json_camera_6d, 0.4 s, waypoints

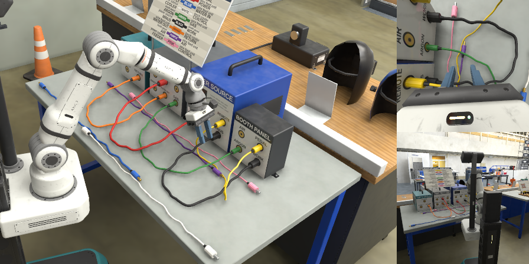R 29 22 1725, 23 91 35, -63 42 -65, 36. Base. Camera 1162, 7 -81 -59
{"arm": {"position": [0.029, 0.022, 1.725], "rotation": [0.739, 0.071, -0.670, -0.632, 0.416, -0.654], "gripper": 0.036}, "base": [0.000, 0.000, 0.000]}

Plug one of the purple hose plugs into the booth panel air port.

{"arm": {"position": [0.080, 0.078, 1.711], "rotation": [0.577, 0.142, -0.804, -0.799, 0.301, -0.521], "gripper": 0.036}, "base": [0.000, 0.000, 0.000]}
